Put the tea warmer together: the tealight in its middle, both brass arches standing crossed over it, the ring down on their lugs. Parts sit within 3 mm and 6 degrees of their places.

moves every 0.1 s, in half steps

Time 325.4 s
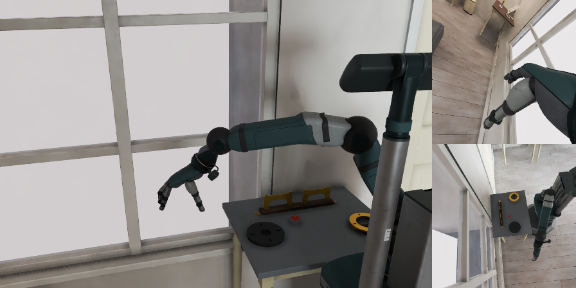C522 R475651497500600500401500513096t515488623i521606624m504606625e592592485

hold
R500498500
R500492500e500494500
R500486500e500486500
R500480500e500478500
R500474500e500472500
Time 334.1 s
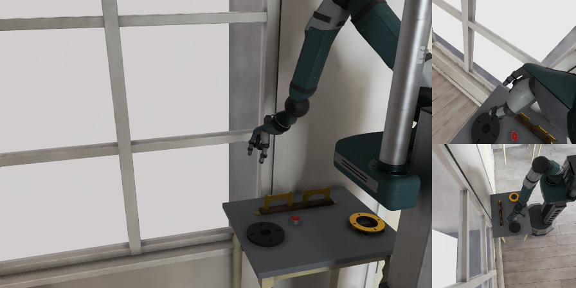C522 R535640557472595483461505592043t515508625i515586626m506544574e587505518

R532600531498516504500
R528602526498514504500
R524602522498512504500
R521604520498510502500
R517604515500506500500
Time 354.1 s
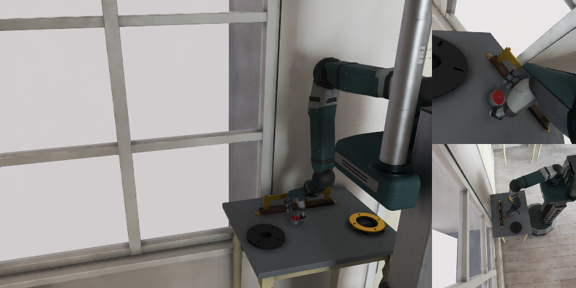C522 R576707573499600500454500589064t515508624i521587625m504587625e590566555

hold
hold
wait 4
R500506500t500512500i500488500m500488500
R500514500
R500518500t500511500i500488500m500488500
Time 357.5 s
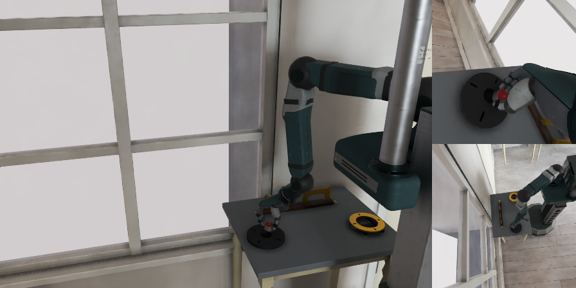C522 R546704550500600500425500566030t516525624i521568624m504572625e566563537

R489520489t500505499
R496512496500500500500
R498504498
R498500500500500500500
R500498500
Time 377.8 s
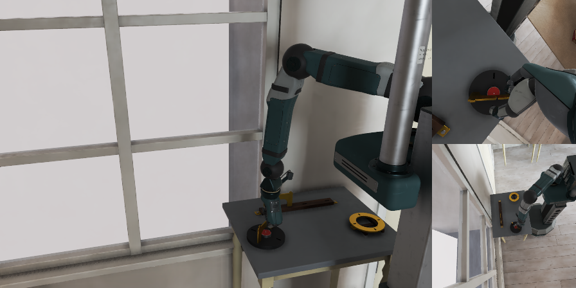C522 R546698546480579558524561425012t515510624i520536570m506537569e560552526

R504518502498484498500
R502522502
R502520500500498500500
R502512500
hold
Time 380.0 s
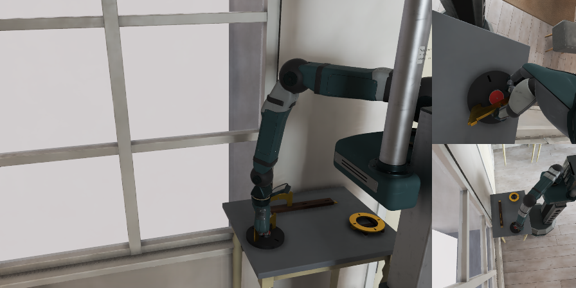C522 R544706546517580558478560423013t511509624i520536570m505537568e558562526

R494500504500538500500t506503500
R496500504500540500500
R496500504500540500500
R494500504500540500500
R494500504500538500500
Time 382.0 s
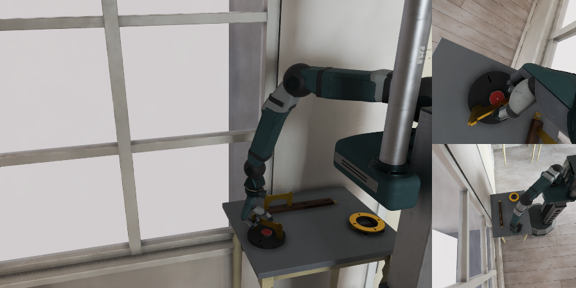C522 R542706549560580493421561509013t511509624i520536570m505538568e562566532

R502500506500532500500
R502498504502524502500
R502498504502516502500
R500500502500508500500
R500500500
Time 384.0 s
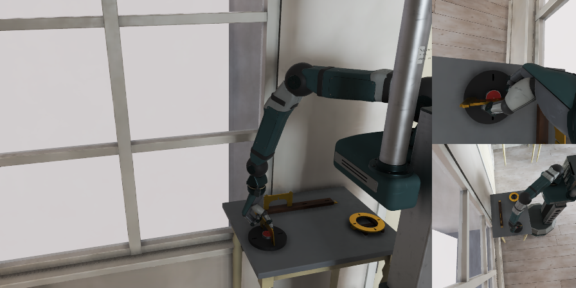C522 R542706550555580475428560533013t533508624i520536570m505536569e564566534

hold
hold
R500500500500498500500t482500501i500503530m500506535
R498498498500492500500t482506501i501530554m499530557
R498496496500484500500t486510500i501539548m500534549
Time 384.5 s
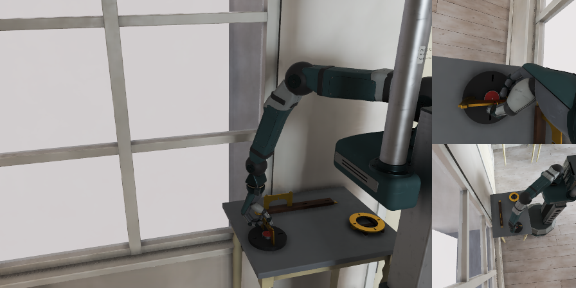C522 R541704551555580478426560530015t518511625i521549615m505532595e564566534

R505496490500476500500t495506500i501538523m500541534
R511484487498474498500i500519504m498549527
R511456489498476498500m498554525
R510438497502486502500t499500500m498553520
R507430511504500504500m499540506
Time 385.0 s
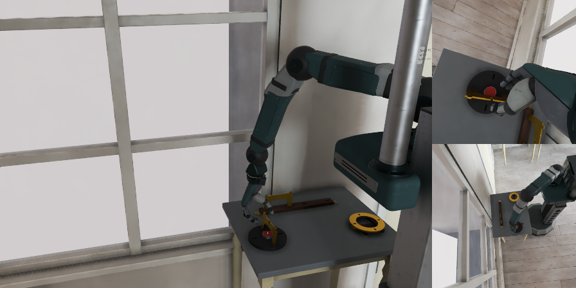C522 R542692550557581489421558518053t515516625i521578625m503589626e564554532

R508436523505516508500m501501500
R512454529507526511500m501487499
R513472535509530513500m501484499
R513480539509532515500
R515488541509532515500
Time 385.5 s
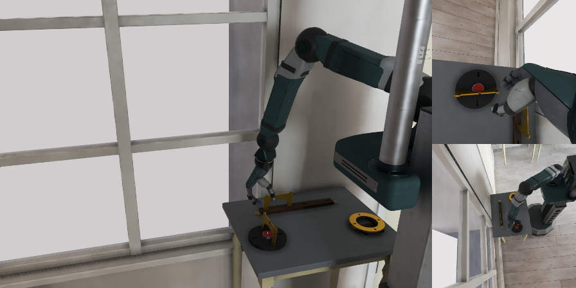C522 R544683558546587483422549539048t515515625i521578625m504580625e570542535

R515492541509532515500
R517496541509532515500
R517498545511530517500
R517502543511530517500
R517504543509532517500
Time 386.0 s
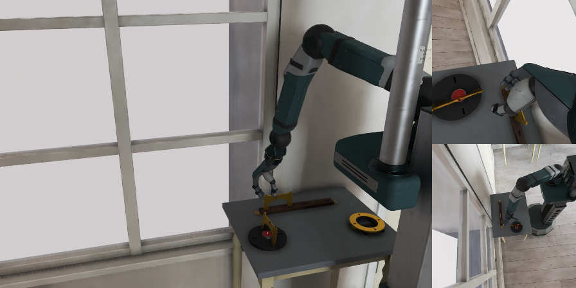C522 R547682569527594480431533564048t515515625i521578625m504579625e576540540

R517506543509530517500
R519508544509530517500
R519510544509530519500
R519512544509530519500
R519512542509530519500
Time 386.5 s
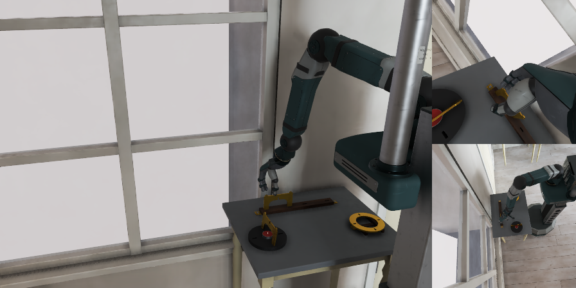C522 R551685582503599483451516585048t515515625i521578625m504579625e582544546

R519514542508530521500
R517518539508528521500
R517520537508528521500
R516518531508524521500
R514518525507520517500
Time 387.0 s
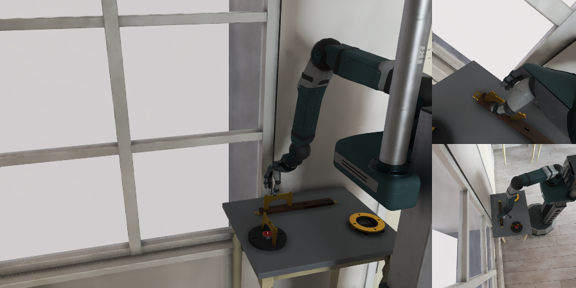C522 R554689592482598493472502596048t515515625i521578625m504579625e586551551

R509520519503512510500
R505520510502506504500
R504514506
hold
hold
hold
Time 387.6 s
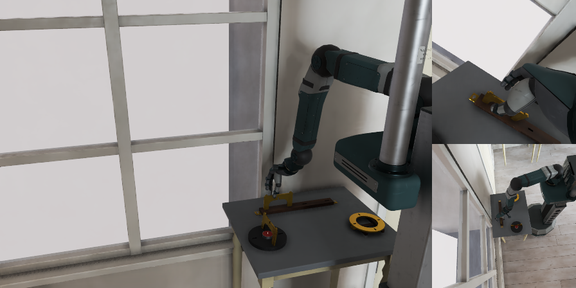C522 R555693594478597495476500597048t515515625i521578625m504579625e587556553

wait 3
R500506500t500504500i500495500m500495500
R500514500
R500522500t500505500i500495500m500495500
R500526500t500505500i500495500m500495500
R500524500t500505499i500495500m500495500
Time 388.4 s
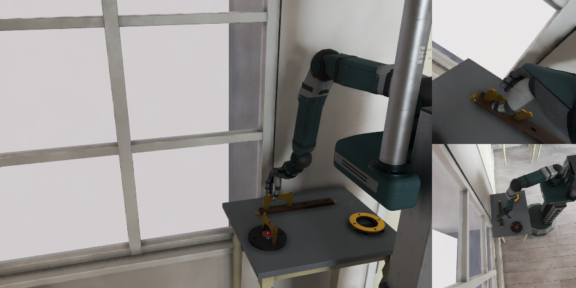C522 R555697594478597494476500597037t515520625i521572625m504573625e587560553

R500518498t500505499i500495500m500496500
R500510498t500505500i500495500m500496500
Ri500495500m500496500
Rt500503500i500495500m500496500
Rt500504500i500495500m500496500
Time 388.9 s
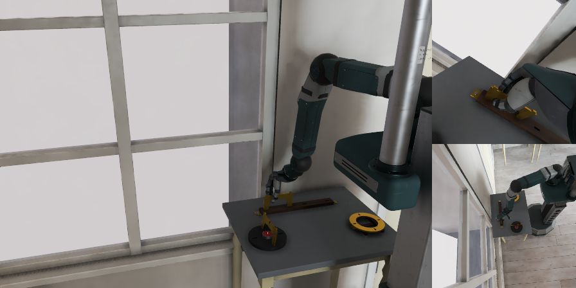C522 R555700594478597494476500597023t515527624i521564625m504566625e587563553

Rt500505500i500495500m500496500
Ri500495500m500495500
Rt500504500i500495500m500495500
Rt500505500i500495500m500495500
Rt500505500i500495500m500495500
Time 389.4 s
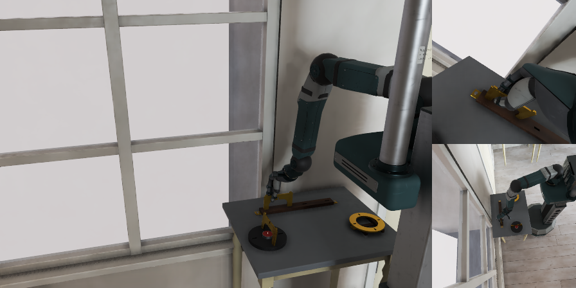C522 R555700594478597495476500597009t515533624i521557626m505559625e587563553

Rt500505500i500494500m500495500
Rt500505500m500495500
Rt500503500i500498499m500495500
Rt500508497i499493497m500499499
Rt502523490i498484493m500495496
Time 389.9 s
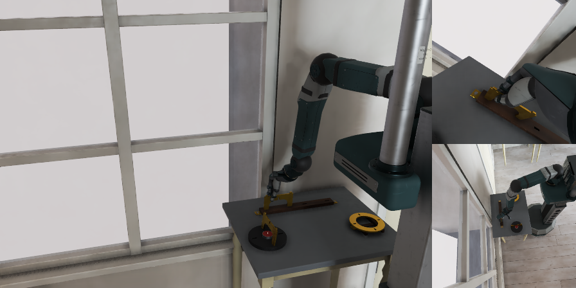C522 R555699594478597495476500597001t515537625i521552626m505553626e587563553

Rt504535481i498476487m500490493
Rt506537479i499473485m500488493
R502498500i500472485
R502490500
R500480500t505536479
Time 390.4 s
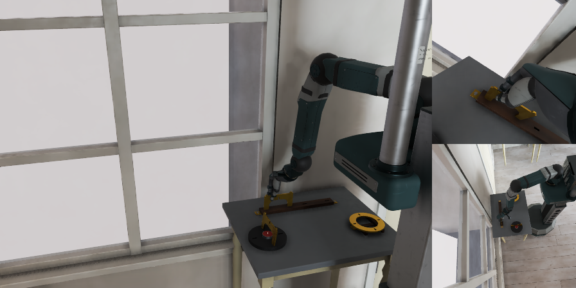C522 R555699594478597495476500597000t515539624i521552626m501552624e587562553

R498470494
R495460484500500502500
R489456461501502508500
R483458438501502512500
R476464420501500514500
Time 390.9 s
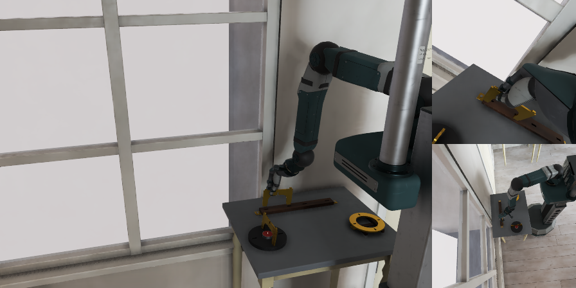C522 R553689586473596495477498597000t515539624i521551626m501552624e584553550

R473470410499500516500
R471478404497500518500
R471482404496500520500
R471488404494500520500
R471492406492498519500
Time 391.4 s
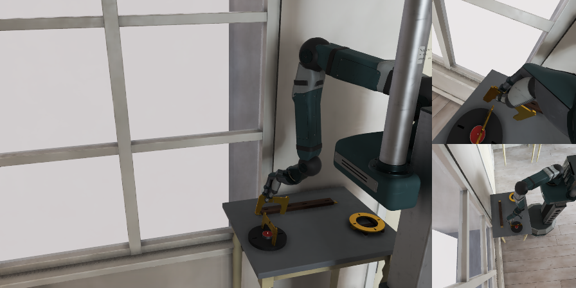C522 R546683564459591494477496597000t515539624i521551626m501552624e574550542

R472498416492498519500
R477504430495498518500t504536479i497472484m504488493
R485510455495498512500
R494514477
R497510490t503536480m499489494
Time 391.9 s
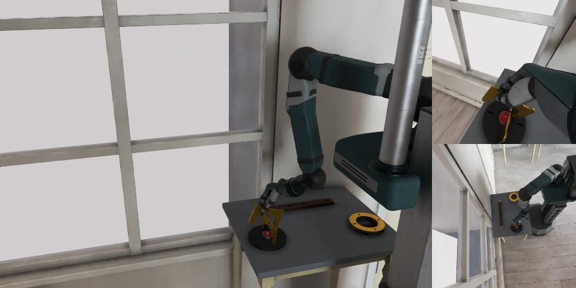C522 R540684546447584489476498597000t516540624i521551626m507553624e566556535

hold
hold
hold
hold
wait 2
R497500510
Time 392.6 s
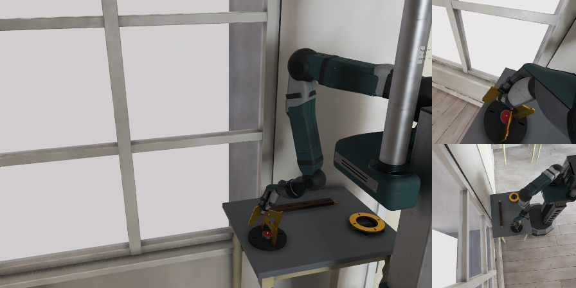C522 R540685545446584488476498597000t515540624i521551626m504553624e566556535

R492500521502500498500
R487500535504500496500
R485500543506500496500
R481500543506498496500
R479502533504498496500
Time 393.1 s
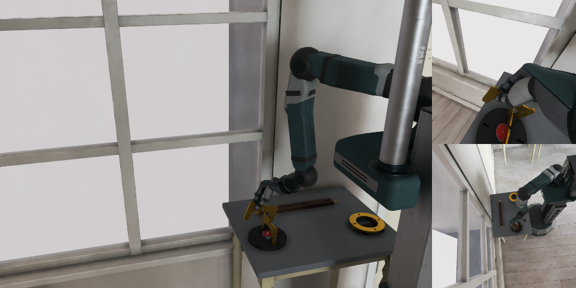C522 R536685554449585491475495597000t515540624i521551626m504553624e567556537

R481500517502496498500
R482500503502496498500
R482498495500494498500
R481498490500494498500
R483500491500494498500
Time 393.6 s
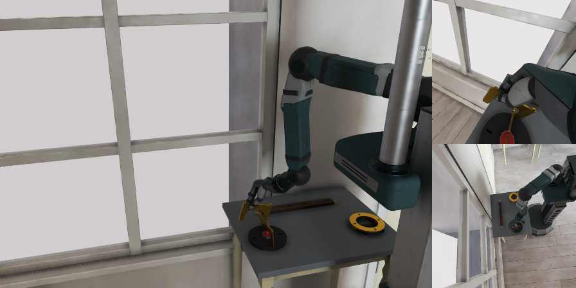C522 R531686555451586490471495596000t515540624i521551626m504553624e566555535

R483500493502494498500
R481500492502494498500
R481500490500494498500
R481498489500494498500
R479498488502494500500
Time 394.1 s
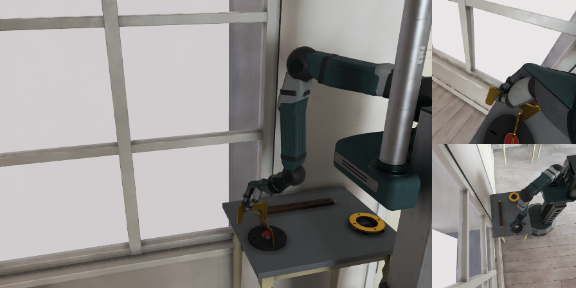C522 R526686553454588488466495594000t514540624i521551626m504553624e564555533

R481500491502494500500
R483500491500494500500
R486498493500496500500
hold
Rt506536480
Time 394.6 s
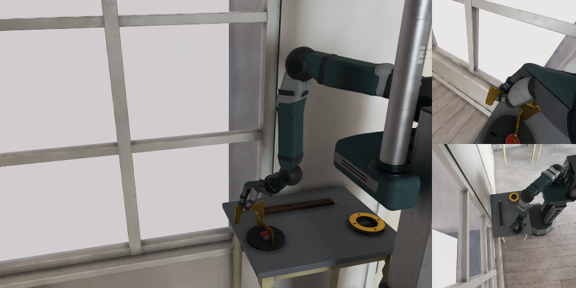C522 R523686552455588487462494592000t514540624i521551626m504553624e563555531

hold
hold
hold
hold
hold
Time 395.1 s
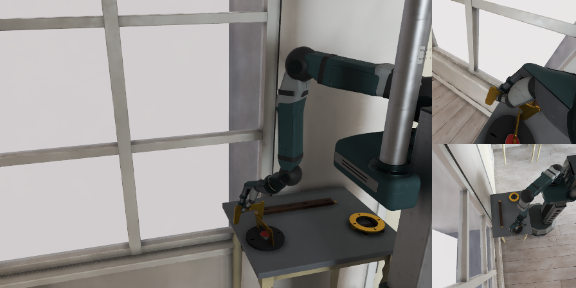C522 R523686552455588487462494592000t515540624i521551626m504553624e563555531

R504500500500500500500
R514500501500502500500
R527502494500504504500
R535506483500506506500
R540508471499508510500i497471483
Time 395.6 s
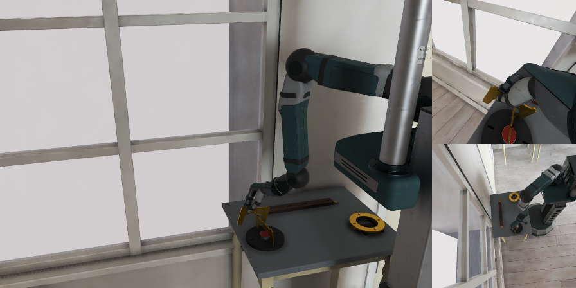C522 R528687550453587489465493593000t515540624i521551626m504553625e564556532

R541510467497508512500
R534516471497508510500
R524520480497504508500
R511520489500502504500
R504516496
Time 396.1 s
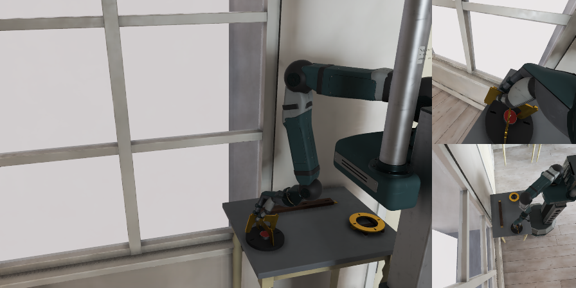C522 R535691544445583490470492595000t515540624i521551626m504553624e563564533

R500508498
hold
hold
R500500500
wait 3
R500498500498502500500
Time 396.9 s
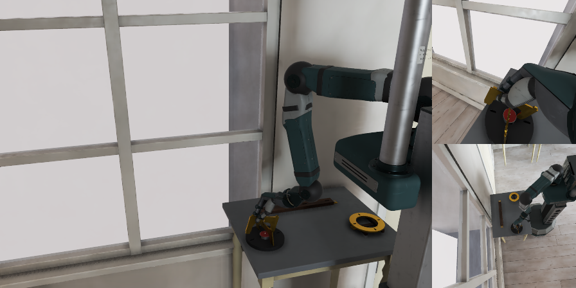C522 R536692544446583490470492595000t515540624i521551626m504553624e563565533

R502498500
R504498500498502500500
R504498500
hold
R502500500498500500500
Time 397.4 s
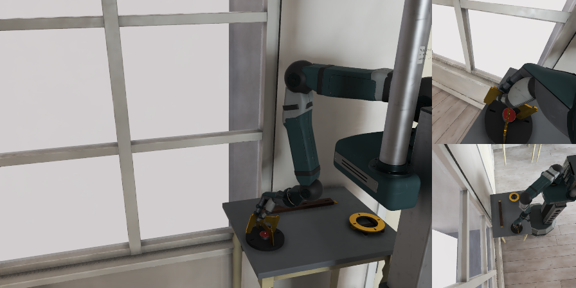C522 R536692544446583489472494596000t515540624i521551626m504553624e563565533

hold
hold
R500498500500500500500
hold
R500500500
hold
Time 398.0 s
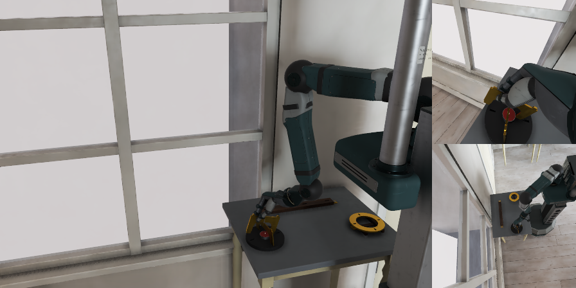C522 R536692544446583489472494596000t515540624i521551626m504553624e563564533

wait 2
R504496500
R506494500502500500500
hold
R502498500
hold
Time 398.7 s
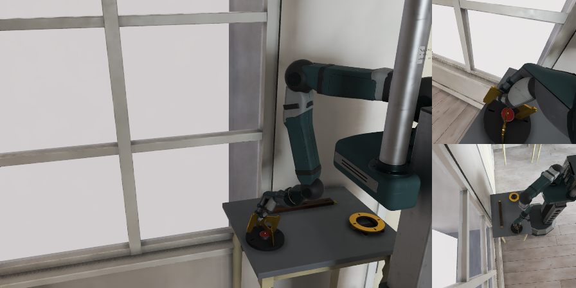C522 R537691544446583490472493596000t515540624i521551626m504553625e564564533

hold
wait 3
R504496502
R508494503
hold
R502498502500500500500
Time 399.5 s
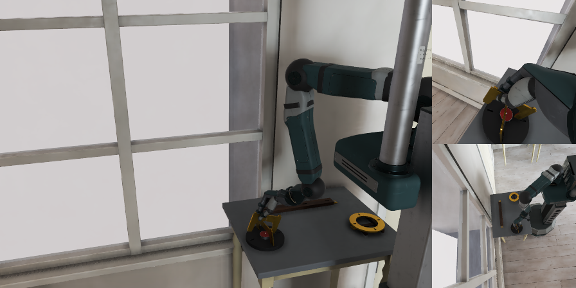C522 R538690544446583490472493596000t515540624i521551626m504553625e564563534

hold
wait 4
R502498500
R504498500
Rt506535480i497470482
R500502500
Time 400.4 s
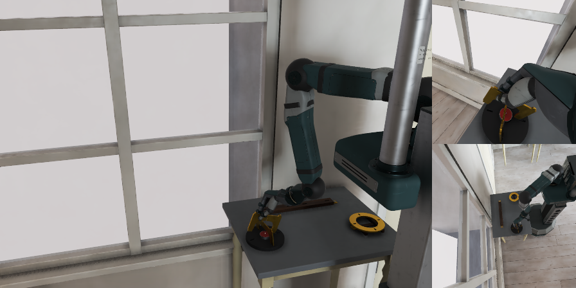C522 R538690545446583490472493596000t515540624i521551626m504553625e564563534

R498506500
R496506498498500502500
R494506498
R494506498
R494506498
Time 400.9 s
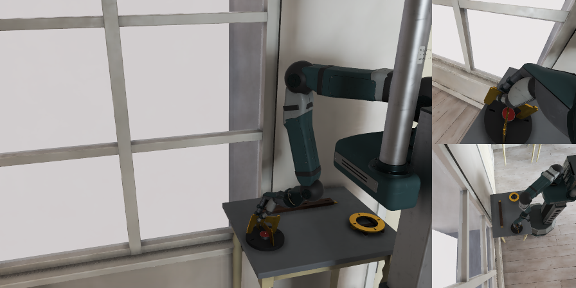C522 R537692544445583489472494596000t515540624i521551626m504553624e564565533

R492508495
R494508496498500502500
R496508498
R498510500500500500500
R500512500
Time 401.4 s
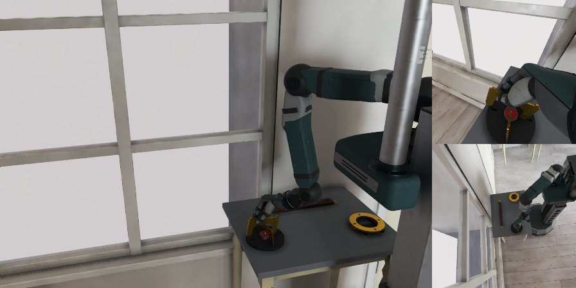C522 R536694544445583489472494596000t515539624i521551626m504553624e563567533

R500512498
R500512498
R500512498
R500510498
R502506500
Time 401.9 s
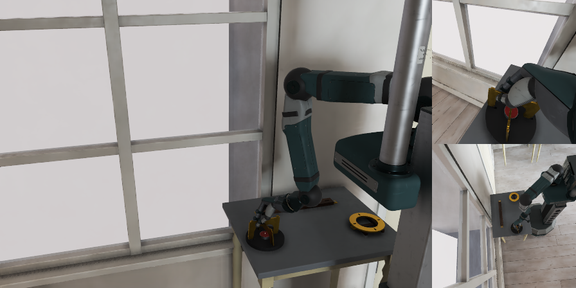C522 R536697544445583489472494596000t515539624i521551626m504553624e563570533

R506504500
R506504500500500500500
R504506500500500500500
R500500500
hold
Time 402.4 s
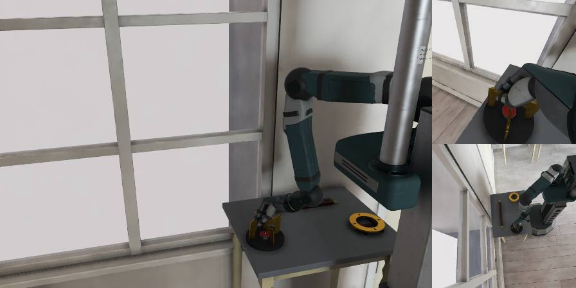C522 R537697544446583489472494596000t515540624i521551626m504553624e564570534

hold
hold
hold
hold
R500500498
hold
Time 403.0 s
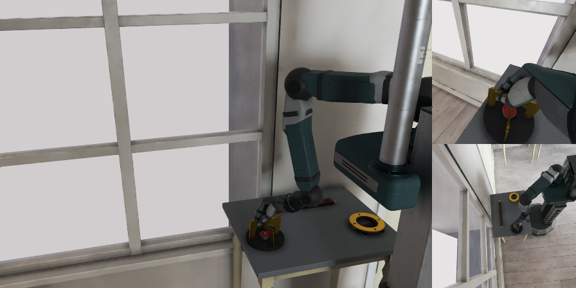C522 R537697544446583489472494596000t515540624i521551626m504553624e564570534

Rm501490495
hold
hold
hold
hold
R496502498
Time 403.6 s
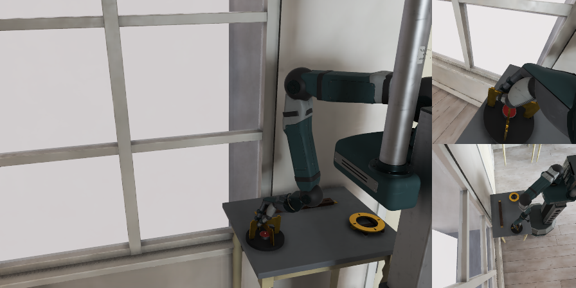C522 R537697544446583489472494596000t515540624i521551626m504553624e564570534

R494502498
R494502498
R494502496500500502500i497469481
R494502496
R494502498
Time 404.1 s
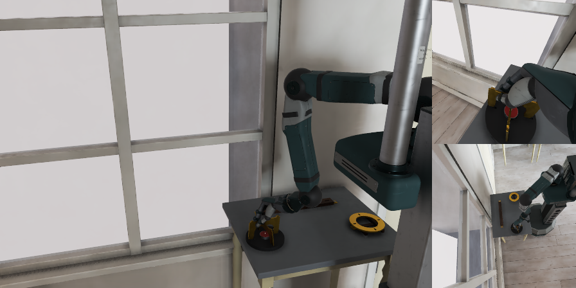C522 R536697544445583489472494596000t515540624i521551626m504553624e563570533

R496504498498500500500
R496504498
R498504498
R500504498500500500500
R504502498
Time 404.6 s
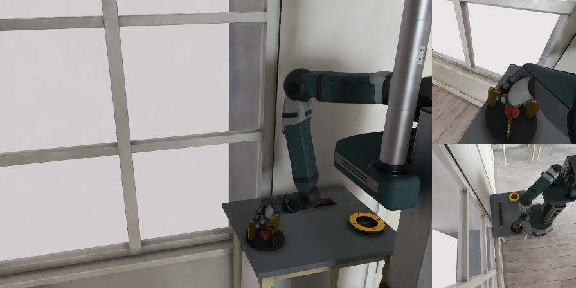C522 R536698544446583489471495596000t515540624i521551626m504553624e563570533

R506502500
R506500500500500500500
R504502500
R502502500
R500504500
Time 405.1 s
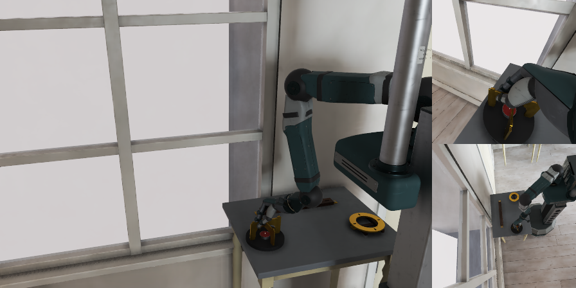C522 R537698544447584489472494596000t515540624i521551626m504553624e564571534

R498506500500500502500
R498508498
R498508498
R498506498
R498506498
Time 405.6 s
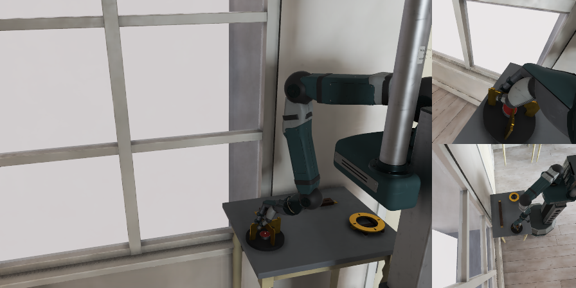C522 R537700544446584489472494596000t515540624i521551626m504553624e564573534

Rt507535481m501490496
hold
hold
R500502498
hold
hold
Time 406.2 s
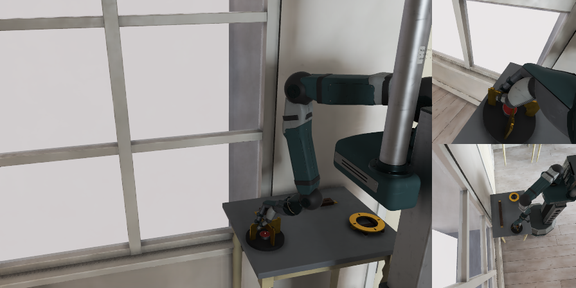C522 R537700544446584489472494596000t515540624i521551626m505553625e564573534

hold
R496500498t503519492i498483492m500495498
R494498498t500499500i500499500m500499500
R490488495t500498500i500502500m500502500
R488476493498500502500t500497500i499504500m500504500
